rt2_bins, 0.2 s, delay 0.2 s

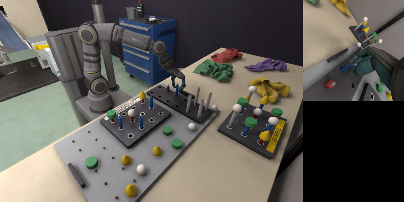R 408 269 78, -1 0 -100, 97 26 -1, 16, tips 13 25 104, 20 53 105, 5 55 105. Base. Camera 799 -297 514, -57 55 -61, 70 71 -1

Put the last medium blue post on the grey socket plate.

0 128 128 128 128 128 128 238 128 129 128 128 127 128 128 126 128 128 128 128
